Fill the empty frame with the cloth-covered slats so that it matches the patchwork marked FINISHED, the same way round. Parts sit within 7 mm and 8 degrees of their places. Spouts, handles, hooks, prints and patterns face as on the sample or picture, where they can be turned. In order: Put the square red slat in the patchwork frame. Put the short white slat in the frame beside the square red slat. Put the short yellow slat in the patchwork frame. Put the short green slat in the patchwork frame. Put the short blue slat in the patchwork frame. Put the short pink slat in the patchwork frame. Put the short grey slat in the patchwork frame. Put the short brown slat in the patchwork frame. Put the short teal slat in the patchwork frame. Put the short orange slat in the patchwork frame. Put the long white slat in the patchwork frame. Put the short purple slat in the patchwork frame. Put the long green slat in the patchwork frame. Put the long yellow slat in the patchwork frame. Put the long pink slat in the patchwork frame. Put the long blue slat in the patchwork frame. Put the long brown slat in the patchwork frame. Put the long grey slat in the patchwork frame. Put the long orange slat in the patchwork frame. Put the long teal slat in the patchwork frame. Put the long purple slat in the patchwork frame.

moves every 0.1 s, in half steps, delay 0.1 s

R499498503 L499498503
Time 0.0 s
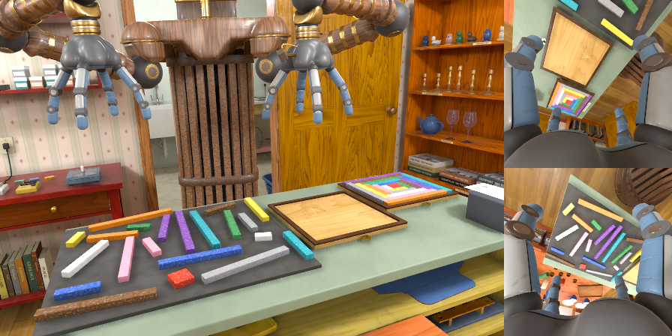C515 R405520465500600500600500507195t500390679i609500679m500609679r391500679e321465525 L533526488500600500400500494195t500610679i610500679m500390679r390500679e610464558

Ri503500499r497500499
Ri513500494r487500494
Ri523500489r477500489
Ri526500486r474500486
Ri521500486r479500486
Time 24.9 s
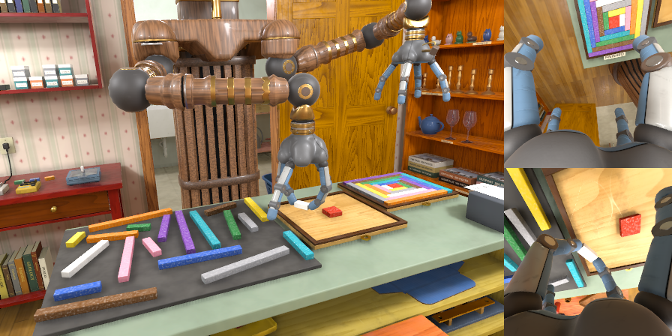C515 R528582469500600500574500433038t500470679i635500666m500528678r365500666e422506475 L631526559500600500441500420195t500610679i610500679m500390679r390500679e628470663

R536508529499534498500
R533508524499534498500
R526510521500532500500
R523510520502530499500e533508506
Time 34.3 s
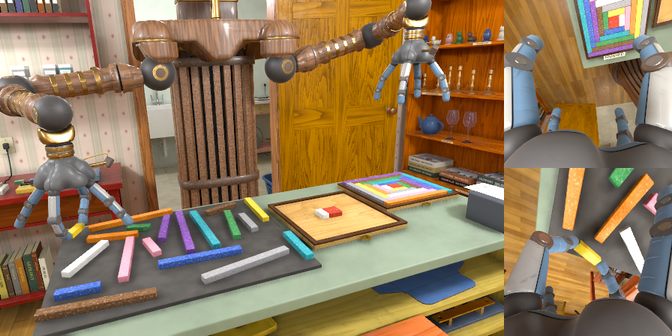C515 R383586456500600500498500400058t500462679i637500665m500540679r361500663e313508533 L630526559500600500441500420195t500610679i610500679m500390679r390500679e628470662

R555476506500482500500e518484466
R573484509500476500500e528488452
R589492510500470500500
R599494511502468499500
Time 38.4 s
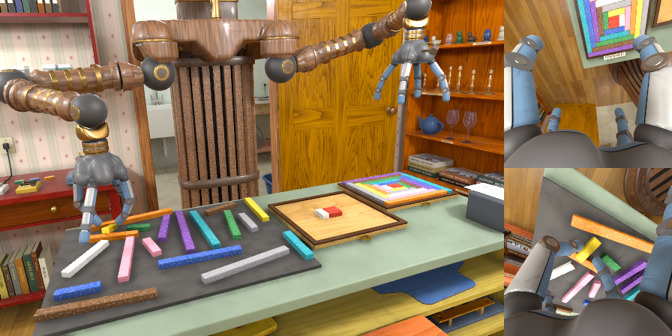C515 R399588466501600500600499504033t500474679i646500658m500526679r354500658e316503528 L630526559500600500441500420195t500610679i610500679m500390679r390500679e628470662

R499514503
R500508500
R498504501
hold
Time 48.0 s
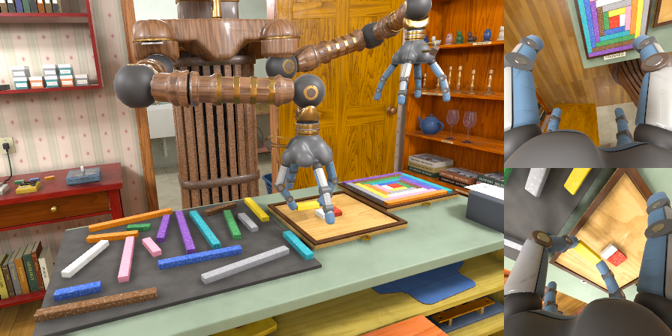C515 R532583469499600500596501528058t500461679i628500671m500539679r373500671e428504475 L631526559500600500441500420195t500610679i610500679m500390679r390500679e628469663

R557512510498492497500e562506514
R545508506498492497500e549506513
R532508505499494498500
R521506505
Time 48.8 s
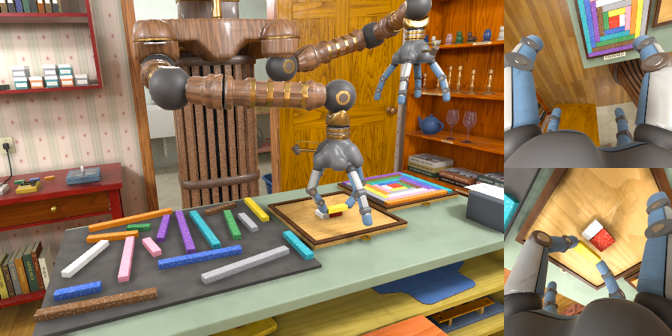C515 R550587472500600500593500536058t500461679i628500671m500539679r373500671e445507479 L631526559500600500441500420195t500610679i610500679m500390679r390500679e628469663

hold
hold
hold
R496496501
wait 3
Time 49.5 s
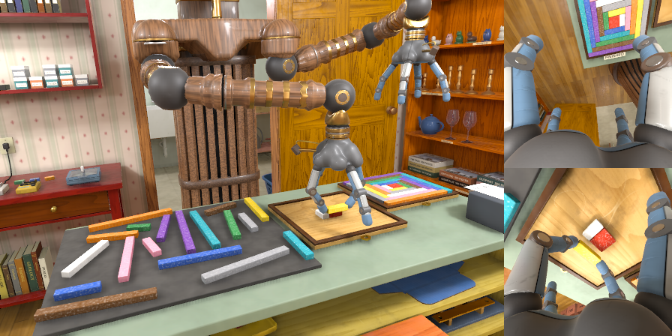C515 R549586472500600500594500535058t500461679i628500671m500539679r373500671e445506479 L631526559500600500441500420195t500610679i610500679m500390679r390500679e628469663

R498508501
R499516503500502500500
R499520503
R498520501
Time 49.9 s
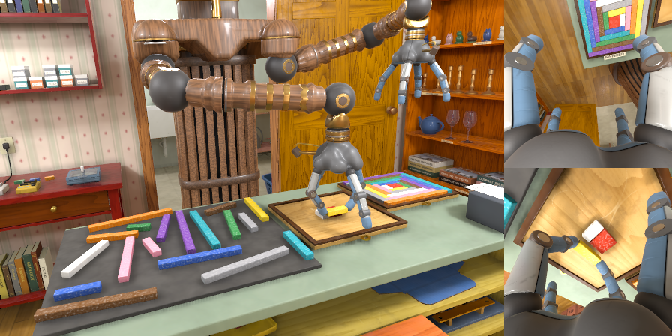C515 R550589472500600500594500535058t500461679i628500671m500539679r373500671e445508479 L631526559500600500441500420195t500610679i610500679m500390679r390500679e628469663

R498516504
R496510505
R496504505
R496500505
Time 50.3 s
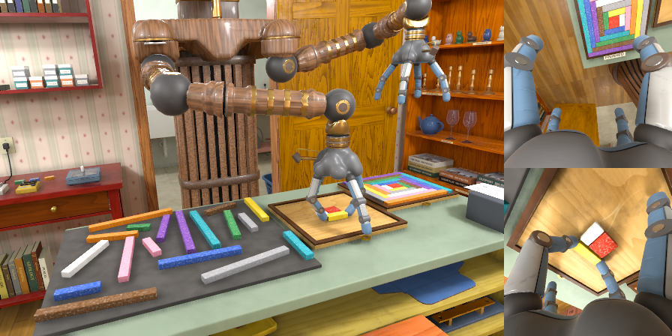C515 R550592472500600500594500535058t500461679i628500671m500539679r373500671e445510480 L631526559500600500441500420195t500610679i610500679m500390679r390500679e628469663

hold
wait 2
R496500501t500502499m500497499
Rt500501500m500499500
R498500501t500499500m500501500
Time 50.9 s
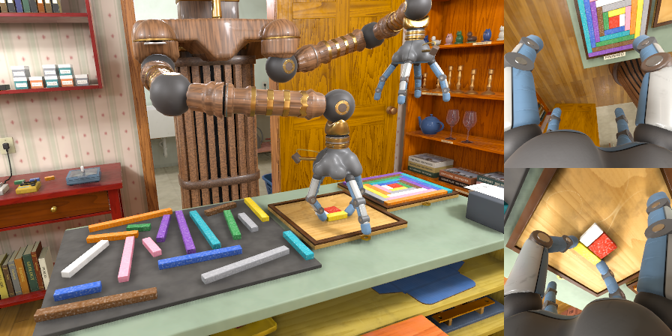C515 R549592472500600500594500535058t500461679i628500671m500539679r373500671e445510480 L631526559500600500441500420195t500610679i610500679m500390679r390500679e628469663

Rt500498500m500502500
R498494501t500498500m500503500
R497486502t500497500m500503500
R497476502t500495500i507500495m500505500r492500495
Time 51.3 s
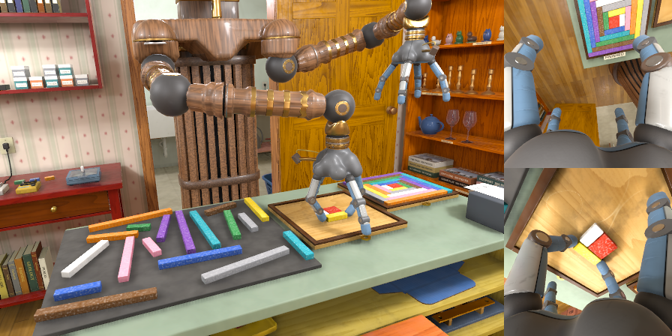C515 R549592472500600500594500535062t500459679i628500671m500541679r373500671e445510480 L631526559500600500441500420195t500610679i610500679m500390679r390500679e628469663

R494470502i513500491r488500493e502482499
R484466501i514500490r488500492e492478496
R471464500501502502500i510500492r490500492e481482493
R452470501i506500495r493500494e462490490
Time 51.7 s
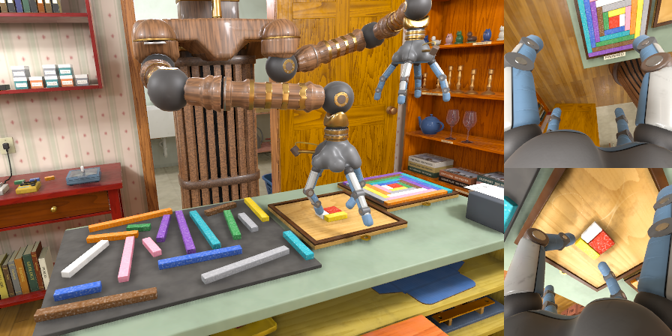C515 R548587472500600500594500535071t500454679i640500663m500545679r362500664e443507479 L631526559500600500441500420195t500610679i610500679m500390679r390500679e628469663

R434478499502504499500e439492485
R415486499502506499500i504500497r497500498e427494484
R402494498501506502500e416498487
R395496498501506502500e407502490
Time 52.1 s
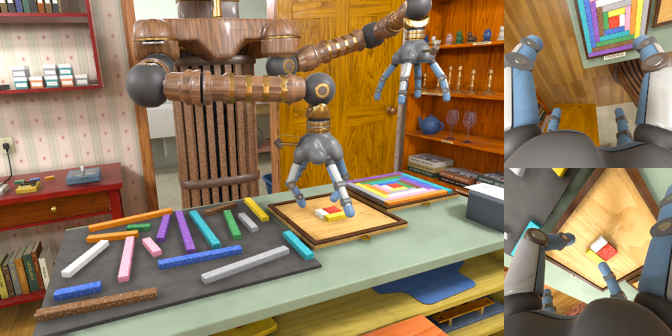C515 R535582472500600500595500532072t500454679i645500659m500546679r355500658e430504476 L631526559500600500441500420195t500610679i610500679m500390679r390500679e628469663

R393498499500506500500e405500494
R392498501500506500500e401500499
R391500499501506502500e400502505
R391498496e403502510
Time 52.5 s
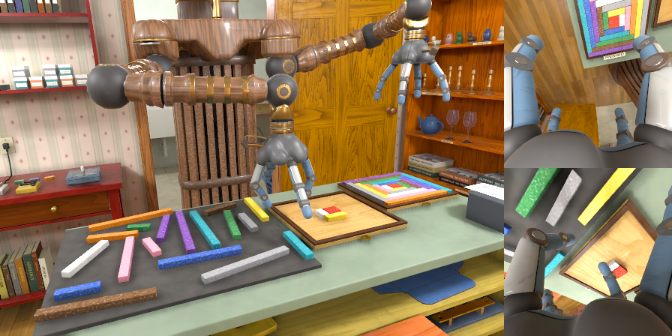C515 R512582472501600499596499527072t500454679i646500657m500546679r354500658e407504474 L631526559500600500441500420195t500610679i610500679m500390679r390500679e628470663

R391500499501504502500e404498514
R391500499501506502500e402498520
R392498498501506502500e406500525
R392498498503506501500e405496530
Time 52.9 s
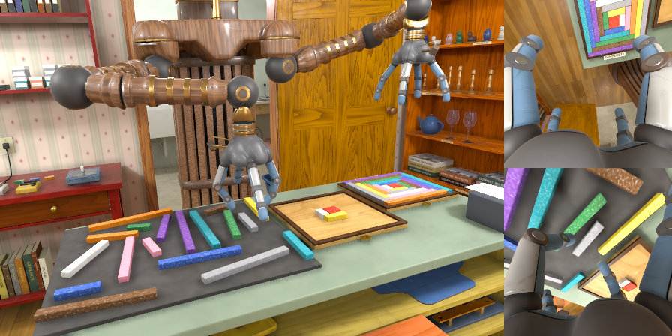C515 R489582471501600499597499524072t500454679i646500657m500546679r354500658e384503478 L631526559500600500441500420195t500610679i610500679m500390679r390500679e628470663

R391500499503506501500
R391500499501506502500
R392500498501506502500e412496545
R392500498501506502500e417492549
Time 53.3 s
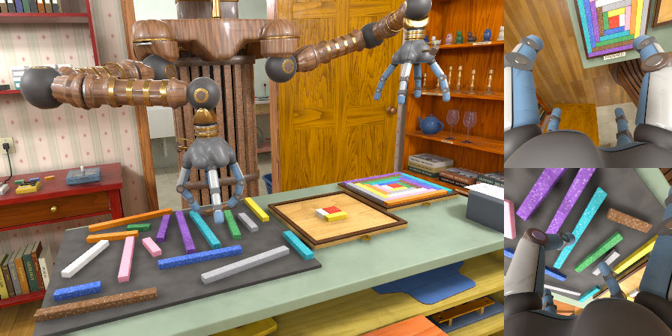C515 R465582470501600500598499519072t500454679i646500657m500546679r354500658e361503486 L631526559500600500441500420195t500610679i610500679m500390679r390500679e628470663

R393502499501506502500e418492553
R396506500501506502500
R401506499500506500500
R410508498500506500500
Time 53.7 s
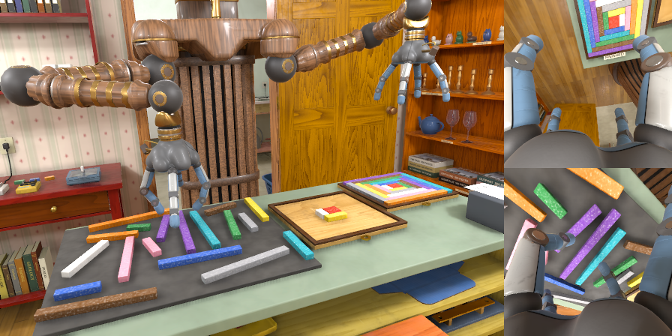C515 R442582470500600500599499515072t500454679i646500657m500546679r354500658e342502498 L631526559500600500441500420195t500610679i610500679m500390679r390500679e628470663

R420512499501506502500e452500547
R432514500499506503500e464498539
R445514501498506501500e469500533
R460512501
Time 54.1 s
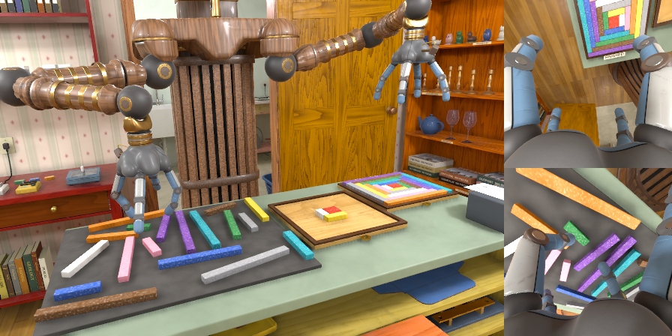C515 R425585469500600500599500510072t500454679i646500657m500546679r354500658e329502510 L630526559500600500441500420195t500610679i610500679m500390679r390500679e628469663

R469508501501502502500
R480502499
R488504501500502500500
R494502502
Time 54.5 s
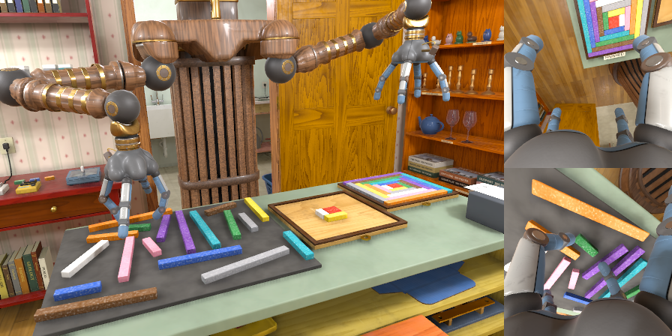C515 R418587469500600500600500509072t500454679i646500657m500546679r354500658e325503515 L630526559500600500441500420195t500610679i610500679m500390679r390500679e628470662

hold
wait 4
R499500503
hold
hold
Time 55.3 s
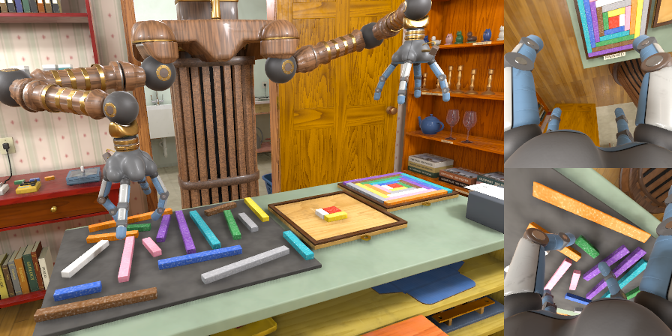C515 R417587469500600500600500508072t500454679i646500657m500546679r354500658e325503516 L630526559500600500441500420195t500610679i610500679m500390679r390500679e628470662

hold
R498506501
R497514499
R497518499500502500500
R498518501
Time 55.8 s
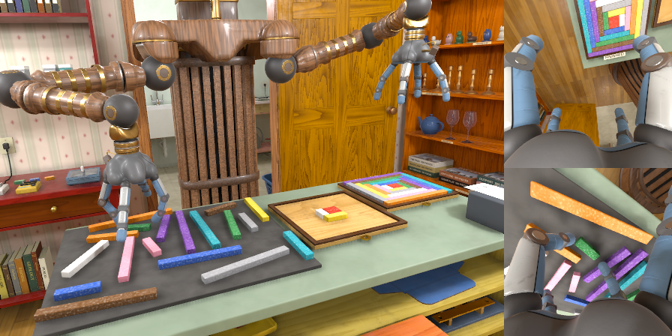C515 R417590469500600500600500508072t500454679i646500657m500546679r354500658e325504516 L630526559500600500441500420195t500610679i610500679m500390679r390500679e628470662

R498516501
R498512501e503502498
R498508501
R498504501
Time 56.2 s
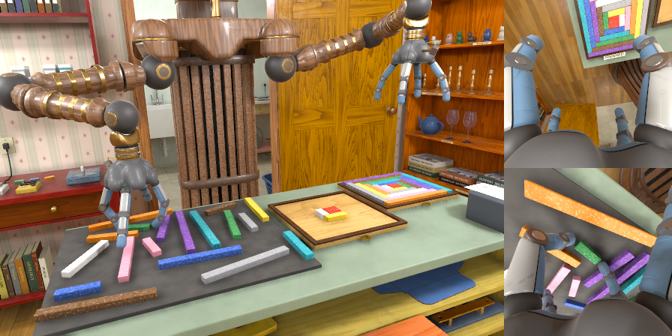C515 R417593469500600500600500507072t500454679i646500657m500546679r354500658e325506515 L631526559500600500441500420195t500610679i610500679m500390679r390500679e628469662

hold
Rm500501500
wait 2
Rt500505500m500495500
R498500501
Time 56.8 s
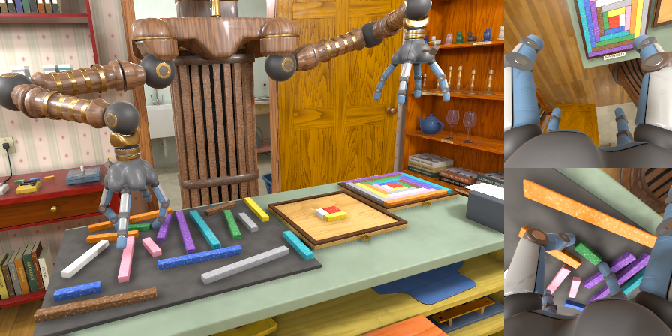C515 R417593469500600500600500507072t500454679i646500657m500546679r354500658e325506515 L630526559500600500441500420195t500610679i610500679m500390679r390500679e628469662

Rt500505500m500495500
Rt500505500m500495500
Rt500505500m500495500
Rt500502499i499500501m500497499
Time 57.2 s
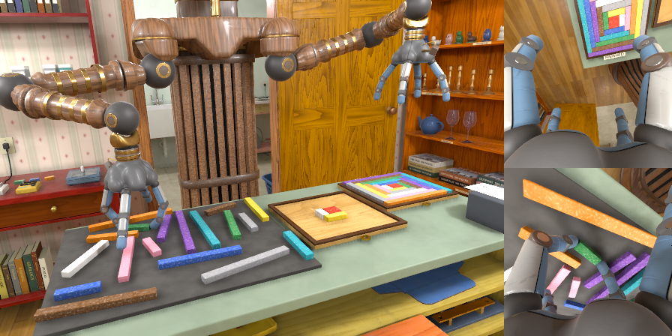C515 R417593469500600500600500507059t500461679i646500657m500540679r354500658e325506515 L630526559500600500441500420195t500610679i610500679m500390679r390500679e628469662

Rt500503498i493500506m500494497r503500503
Rr506500505
Rt500505499i492500506m500493498r508500506
Ri492500506m500494499r507500505
R499494503i492500506r508500506
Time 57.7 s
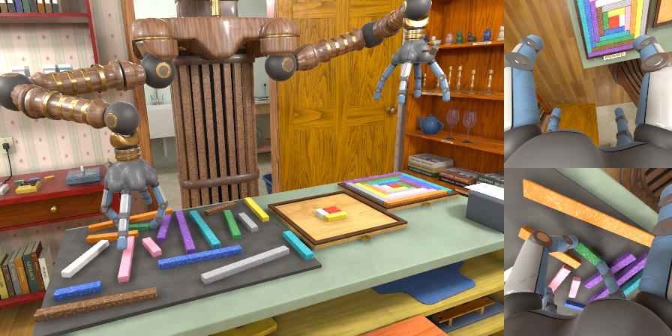C515 R417593469500600500600500507058t500461679i639500663m500538678r360500663e325506515 L630526559500600500441500420195t500610679i610500679m500390679r390500679e628469662

R499486503i492500505r508500505
R498478501i494500504r508500505
R498470501i495500503
R504466502r503500502
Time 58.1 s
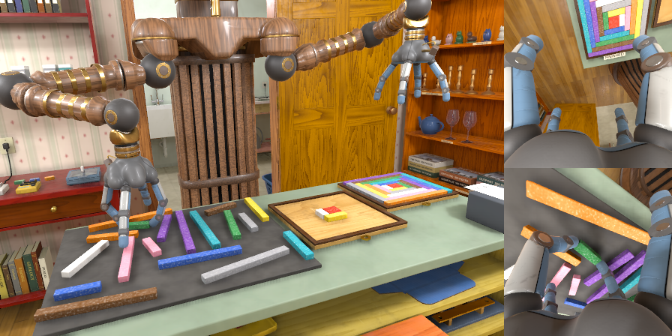C515 R417591469500600500600500507058t500462679i629500670m500539679r370500670e325505516 L630526559500600500441500420195t500610679i610500679m500390679r390500679e628469662

R517464503500504500500
R535468505500508500500
R553476508500514500500e539490457
R572484507500518500500e548492446
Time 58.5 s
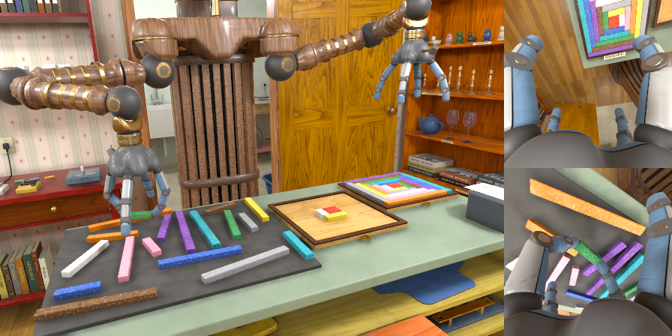C515 R421584469500600500600500504058t500462679i627500671m500539679r373500671e327502513 L630526559500600500441500420195t500610679i610500679m500390679r390500679e628469662

R587492507500522500500
R596496510500524500500
R600496510499524498500
R602498511499524498500e584512439
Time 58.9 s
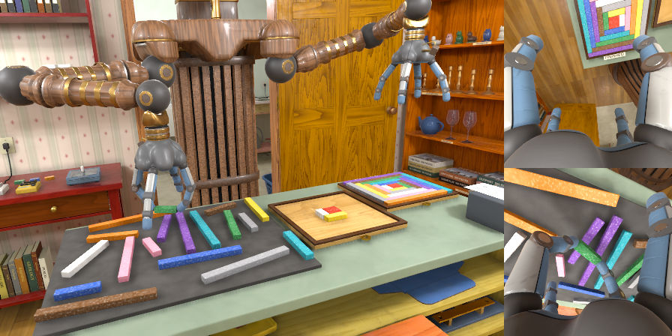C515 R439582471499600500599501487058t500462679i627500671m500539679r373500671e340502500 L631526559500600500441500420195t500610679i610500679m500390679r390500679e628470662

R602500511502524499500e592510440
R602500511502524499500e591508446
R602500511499526498500e593512452
R602498511499526498500e596512457
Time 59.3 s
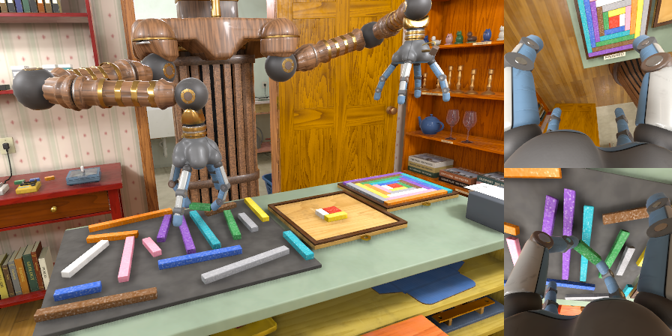C515 R462582473499600501595501469058t500462679i627500671m500539679r373500671e359504487 L631526559500600500441500420195t500610679i610500679m500390679r390500679e628469663

R600498510499524498500e600512462
R600498510499524498500e603510467
R600498510499524498500e602508472
R602498511499524498500e601508478
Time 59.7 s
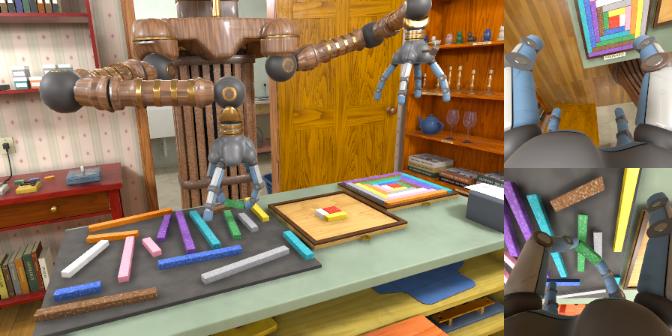C515 R485582475499600500587501451058t500462679i627500671m500539679r373500671e381506478 L631526559500600500441500420195t500610679i610500679m500390679r390500679e628469663

R602498511499524498500e600510483
R600500510499524498500e603506488
R600498510499524498500e602506494
R600498510498524497500e601508500
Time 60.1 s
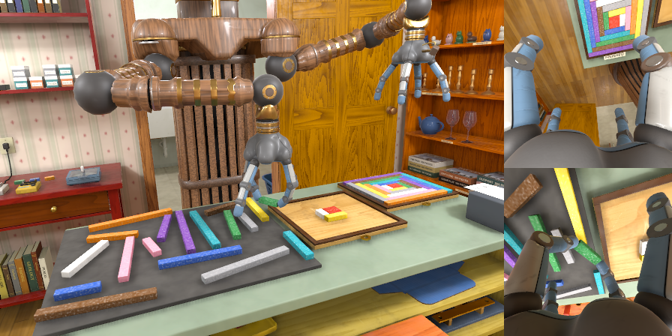C515 R508582477499600500576501435058t500462679i627500671m500539679r373500671e404507475 L631526559500600500441500420195t500610679i610500679m500390679r390500679e628469663

R599500511498526497500e602504504
R597502512499526498500e598504509
R596504510499524498500e597508515
R588506508499524498500e592508518
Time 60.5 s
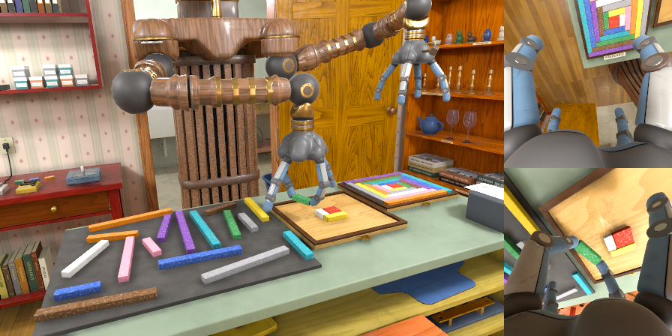C515 R531582479499600500562501421057t500462679i627500671m500539679r373500671e427508475 L631526559500600500441500420195t500610679i610500679m500390679r390500679e628469663

R578510508499524498500e578508520
R567510506498524497500e568508519
R555510504498522497500e558508519
R543508503499516498500
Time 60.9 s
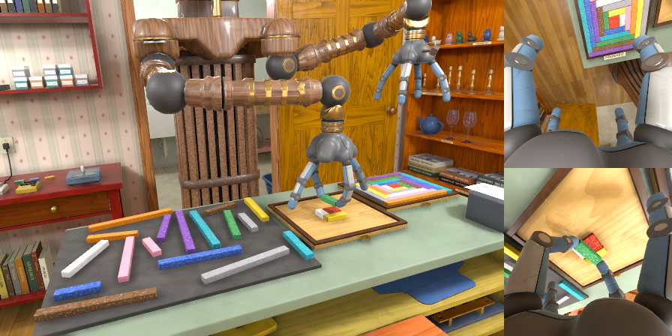C515 R549584481499600501546501411057t500462679i627500671m500539679r373500671e445509480 L631526559500600500441500420195t500610679i610500679m500390679r390500679e628469663

R531508503499512498500
R519506504499508498500
R511502502499504498500
R503500501499502498500
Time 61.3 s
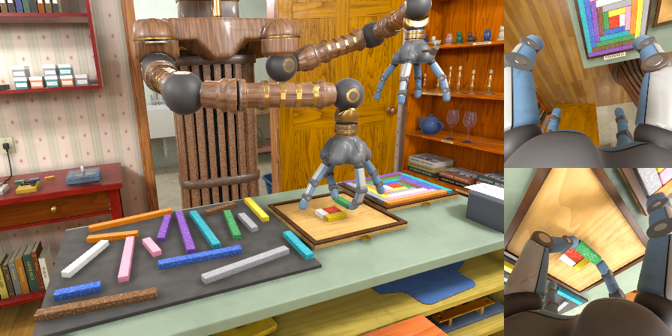C515 R557586481499600500537501407057t500462679i627500671m500539679r373500671e453510483 L631526559500600500441500420195t500610679i610500679m500390679r390500679e628469663

hold
hold
R498498501
hold
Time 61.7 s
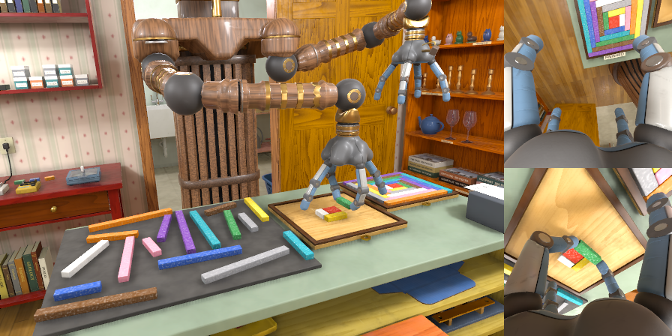C515 R558587481500600500536500407057t500462679i627500671m500539679r373500671e453510483 L631526559500600500441500420195t500610679i610500679m500390679r390500679e628469663

R497502502
R495510503
R497516502499502498500
R496518501
R496516501
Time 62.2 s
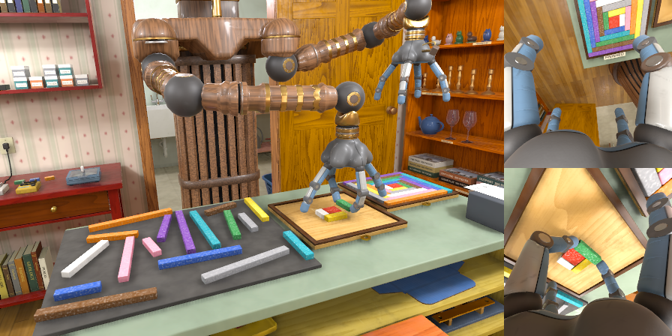C515 R558589481500600500535500406057t500462679i627500671m500539679r373500671e453512483 L631526559500600500441500420195t500610679i610500679m500390679r390500679e628469663

R496510501500500500500
R494506499
hold
R496500501
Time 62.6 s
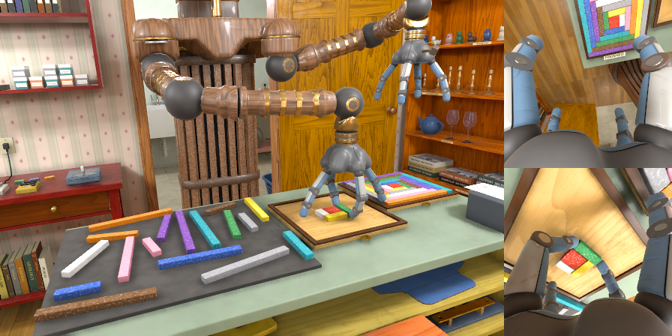C515 R557592481500600500535500406057t500462679i627500671m500539679r373500671e453514483 L631526559500600500441500420195t500610679i610500679m500390679r390500679e628469663

hold
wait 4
R496496501
hold
hold
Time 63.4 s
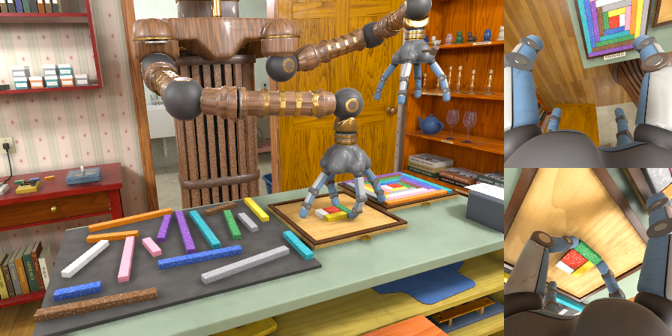C515 R557592481500600500535500406057t500462679i627500671m500539679r373500671e452514483 L631526559500600500441500420195t500610679i610500679m500390679r390500679e628469663

hold
R497500502t500502499m500497499
Rt500501500m500499500
R498500501t500499500m500501500
R498500501t500498500m500502500
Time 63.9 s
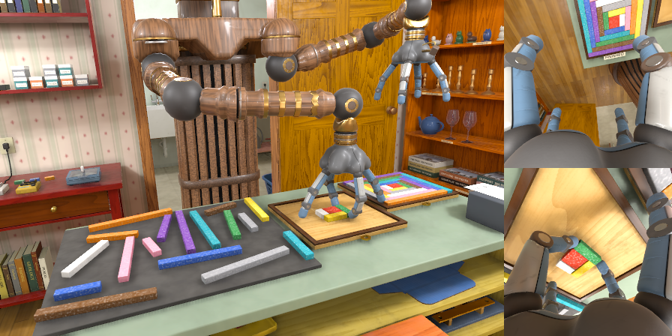C515 R557592481500600500535500406059t500461679i627500671m500540679r373500671e452514483 L631526559500600500441500420195t500610679i610500679m500390679r390500679e628469663

R497494502t500498500m500502500e506492501
R497486502t500497500m500503500
R497476499t500492500i508500495m500508500r492500495
R496470501t500487500i513500491m500512500r487500491
